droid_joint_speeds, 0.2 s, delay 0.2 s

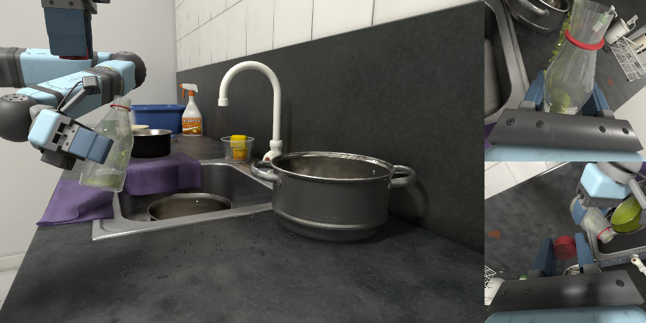R joints 107 -12 -89 55 -74 97 -148, 604 183 448, 0 0 -100, -59 81 0, 32. L joints 92 50 -108 128 7 -84 -53, 592 242 299, 94 14 -30, 26 -88 40, 52. Torso joints 270. Camera 953 -129 395, -35 91 -22, 93 36 0

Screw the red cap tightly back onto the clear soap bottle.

[0.00, -0.01, 0.00, -0.01, 0.00, 0.00, 0.00, 0.75, 0.18, -0.38, -0.18, -0.15, 0.07, -0.34, -0.43, 0.49, 0.001]
